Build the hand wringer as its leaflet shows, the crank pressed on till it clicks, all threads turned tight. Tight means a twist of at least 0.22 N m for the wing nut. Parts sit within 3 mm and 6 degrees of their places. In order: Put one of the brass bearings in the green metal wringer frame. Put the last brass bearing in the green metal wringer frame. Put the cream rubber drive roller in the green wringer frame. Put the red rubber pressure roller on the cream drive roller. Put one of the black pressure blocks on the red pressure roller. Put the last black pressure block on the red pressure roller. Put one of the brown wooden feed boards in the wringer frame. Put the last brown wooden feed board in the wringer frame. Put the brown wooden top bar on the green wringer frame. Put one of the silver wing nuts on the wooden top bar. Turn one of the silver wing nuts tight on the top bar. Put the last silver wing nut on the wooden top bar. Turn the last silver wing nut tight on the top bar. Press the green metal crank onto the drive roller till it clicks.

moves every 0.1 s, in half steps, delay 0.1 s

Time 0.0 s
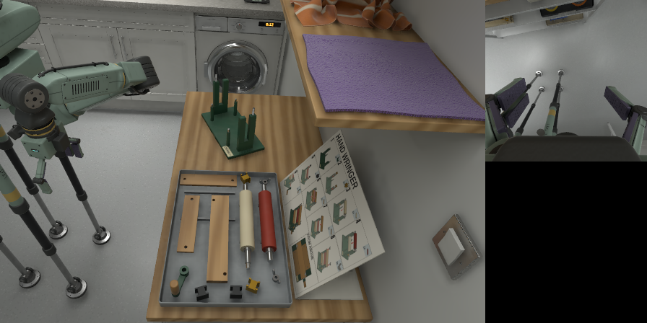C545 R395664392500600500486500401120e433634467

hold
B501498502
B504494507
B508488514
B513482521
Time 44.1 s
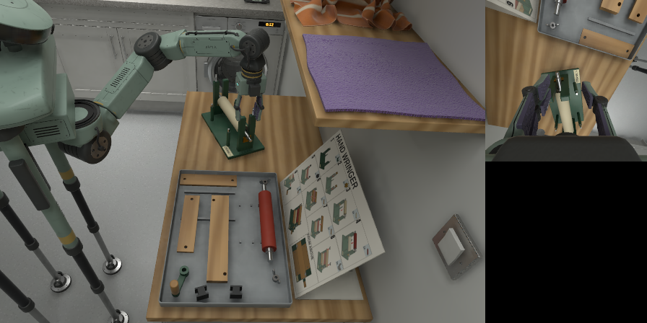C545 R517666465500600500404500472054e438632499

R530556393499512499500e559520466
R529556391499512499500e562520461
R529554394499512499500e562520455
R530556390499512499500e564522448
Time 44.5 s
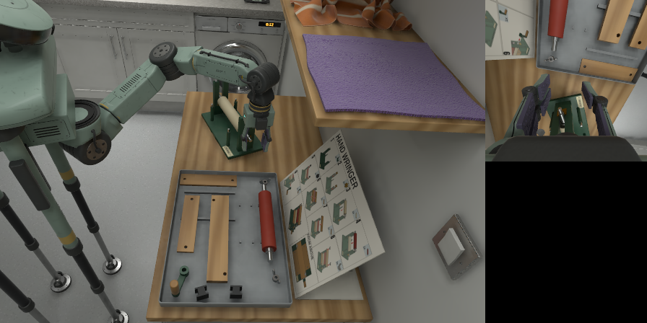C545 R524680438500600500402500482054e455637488

R530556393500512500500e561524443
R530556393500512500500e560526435
R529556397499510499500e556526434
R527554407499510499500e547526439
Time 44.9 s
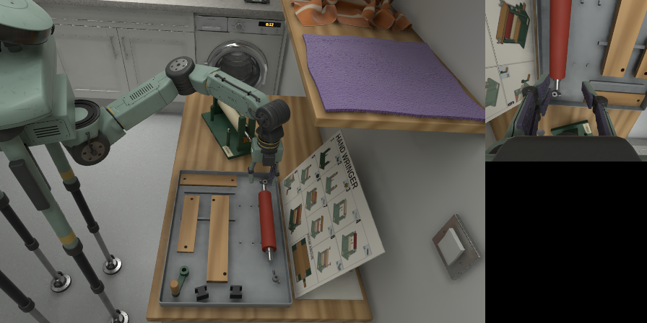C545 R530691417499600500400499490054e465641478

R523548423499508499500
R516538448499506499500
R509524474
R503512489
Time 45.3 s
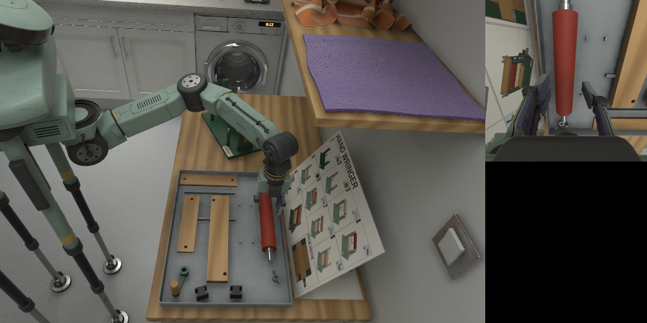C545 R535702399499600500400499497054e475647465

hold
hold
hold
R501506501
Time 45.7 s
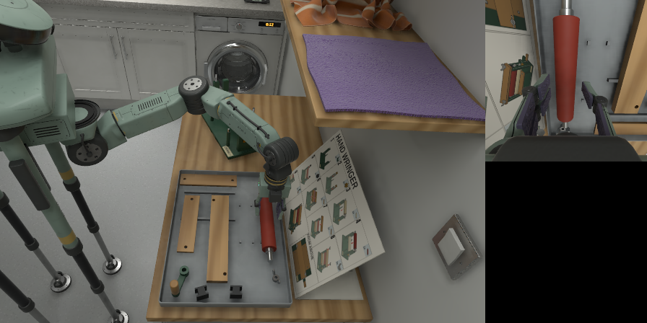C545 R535703398500600500400500497054e475648465

R500516500
R500530500
R500536500e501512504
R500538500e501514504
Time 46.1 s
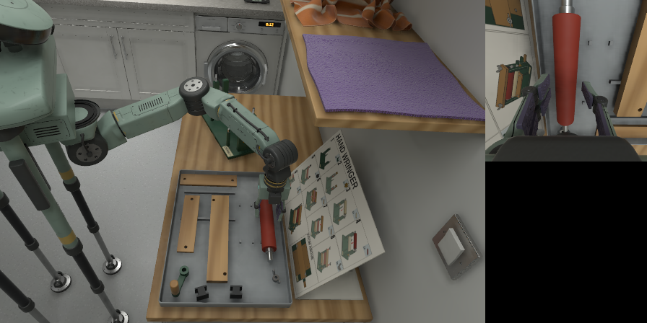C545 R536708398500600500400500497054e475650466

R500534500e503516503
R500526500e501510501
R500516500
R500508500
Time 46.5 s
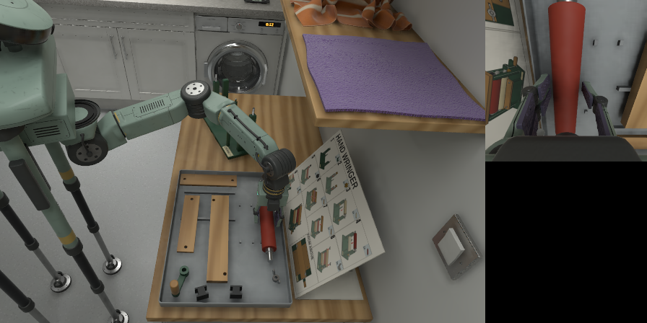C545 R535714398500600500400500497054e476652466

hold
hold
R500498500500500500460
R500498500500500500460
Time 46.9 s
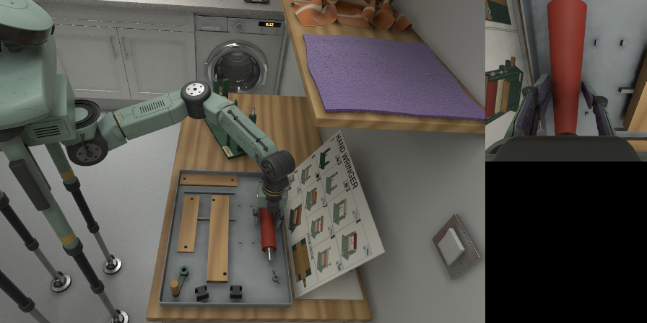C545 R536715398500600500400500497054e476653466

R500500500500500500460
R500500500500500500460
R500500500500500500460
R500500500500500500490
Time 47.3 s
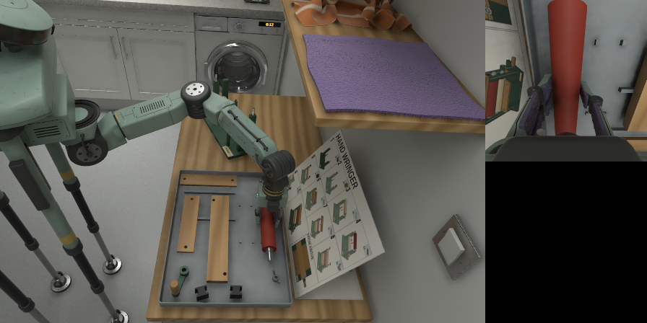C545 R536715398500600500400500497043e476653466

R500500500500500500490
R500500500500500500490
hold
hold
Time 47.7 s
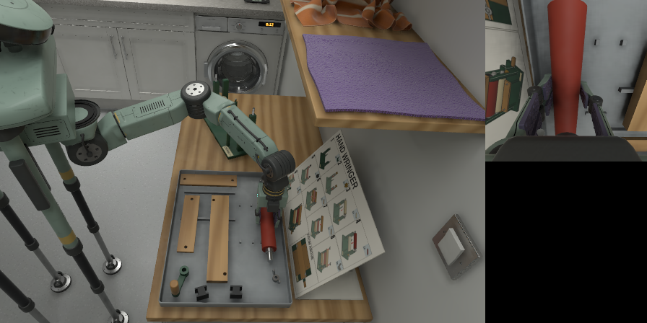C545 R536715398500600500400500497043e476653466

R500486500
R498468504
R495438515
R490414533499496499500e479458521
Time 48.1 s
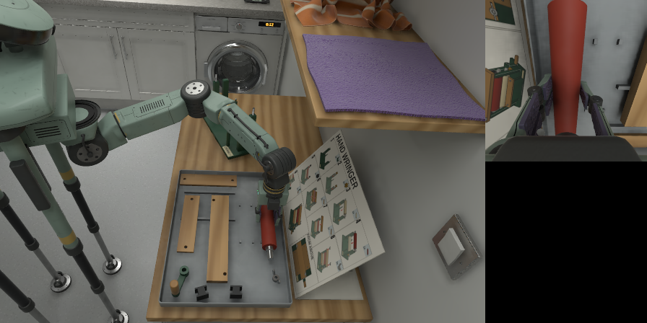C545 R535711399500600500400500497043e475652466

R484410560499494499500e465454542
R477410585500492500500e454454554
R473416596501490501500e447460558
R470416602501488501500e441460558
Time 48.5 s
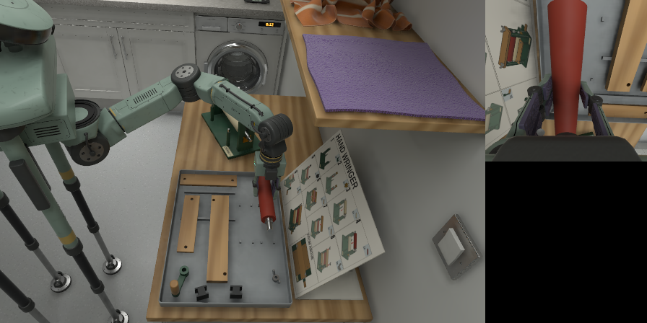C545 R531693414500600499400500492043e468643475

R470416602500488500500e440462553
R471416603500488500500e439464549
R471420603501490501500e441470542
R471426609501488501500e438472539
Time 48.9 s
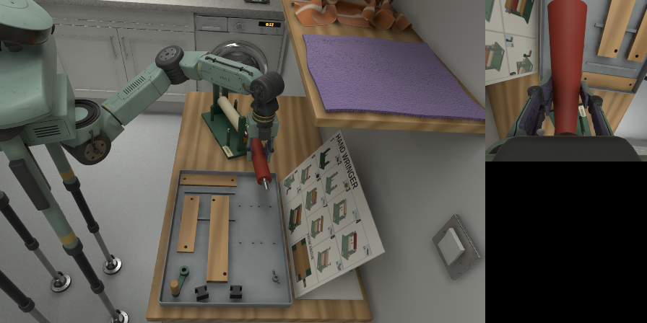C545 R525676436501600499401501483043e455635487

R468438614500488500500e437480540
R466450621500486500500e435486542
R465460623501486501500e437492538
R465466623501486501500e439494533
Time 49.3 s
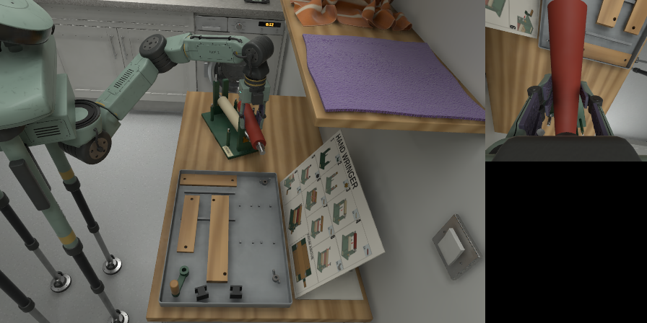C545 R518664461501600499403500474043e441631496

R465474625500486500500e442498531
R465480625500486500500e447502528
R466486624501488501500e451504523
R468492620501488501500e455504519
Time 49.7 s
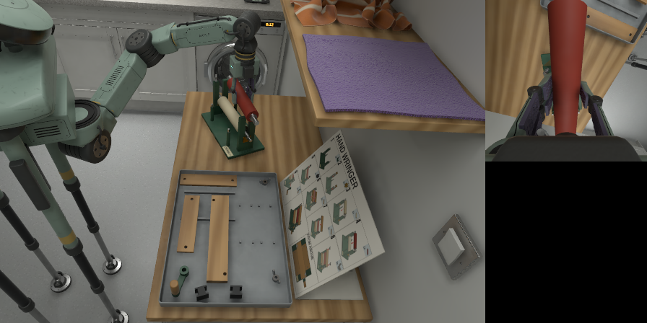C545 R509660492500600499407500464043e426631505

R472504600500488500500e465510518
R479516578501490499500e472514517
R486532550503494500500e479520516
R491542526e485522513
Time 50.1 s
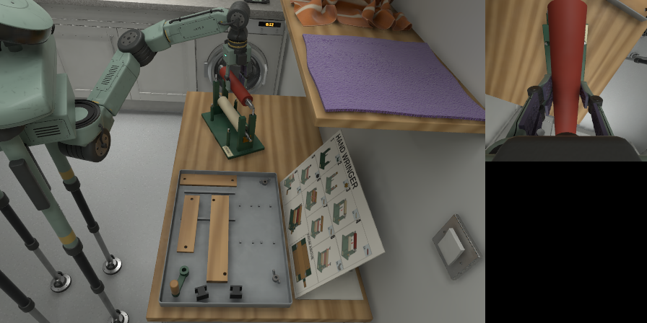C545 R505663509501600499410500457043e420634508

R498540510e491522511
R500530503e494516508
R500514500e496506504
Re497500500
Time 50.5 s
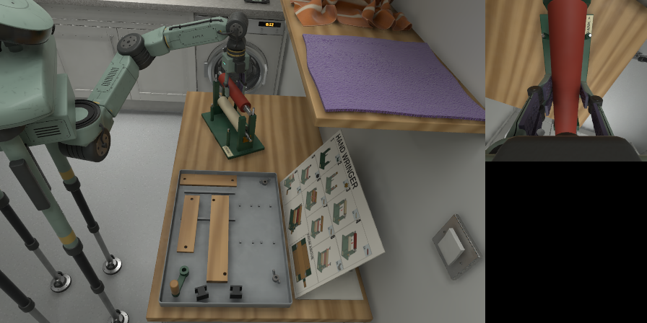C545 R504672511500600500410500457043e418639511

hold
hold
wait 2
R499496499
R499498501500498500500
